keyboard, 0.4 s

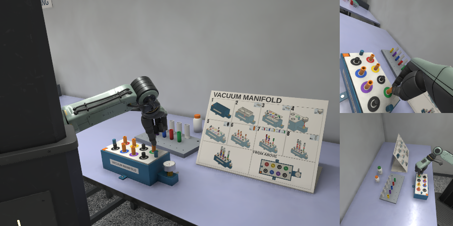R -86 414 974, 1 100 7, 16 -8 98, 0, tips 17 50 148, 22 64 151, 8 52 88, -14 49 78. Base. Camera 545, -2 31 95, 100 6 0

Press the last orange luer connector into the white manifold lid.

> f7 thumb 1 8 -3 index 1 -9 -3 middle 0 0 -6 ring 0 0 -5
